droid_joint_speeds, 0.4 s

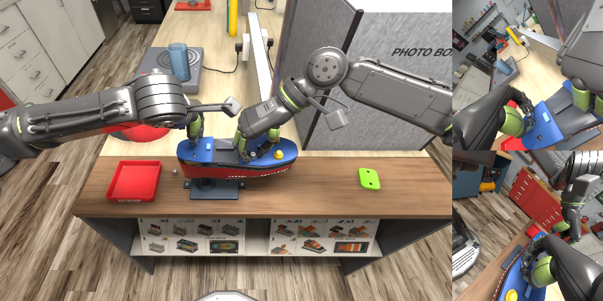R joints 83 41 -79 103 111 -67 -41, 416 -63 1005, -1 3 -100, -16 99 3, 11, tips 16 34 123, 24 62 125, 6 58 125, -10 42 56, -22 42 51. L joints 79 33 -76 120 48 -94 79, 467 73 1007, 3 -1 -100, -100 2 -3, 12, tips 14 -33 124, 24 -59 125, 6 -61 124, -10 -41 57, -22 -41 51. Torso joints 432. Base. Head 0 50. Camera 99 0 1397, 64 0 -77, 0 -100 0

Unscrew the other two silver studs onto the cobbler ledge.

[-0.02, -0.23, 0.04, -0.34, 0.25, -0.45, -0.75, 1.00, 0.000, 0.000, 0.000, 0.000, 0.000, 0.000, 0.000, 0.000, 0.000, -0.002, 0.004, -0.002, 0.000, 0.000, 0.000, 0.11, -0.27, -0.13, -0.16, 0.03, -0.49, 0.74, 1.00, 0.000, 0.000, 0.000, 0.000, 0.000, 0.000, 0.000, 0.000, 0.000, 0.001, -0.005, -0.003, 0.000, 0.000, 0.000, 0.004, 0.000, 0.000, 0.000, 0.00, 0.00]
